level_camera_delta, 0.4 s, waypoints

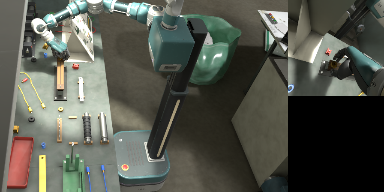R -236 1293 1460, 1 100 1, 100 0 -8, 33, tips 15 23 124, 24 71 126, 6 71 125, -10 40 66, -21 39 60. Base. Camera 1389, 13 72 69, 98 -18 0

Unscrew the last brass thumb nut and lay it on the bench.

R502502500500558501501t501500500i500500500m500500500l500499500 B499499500
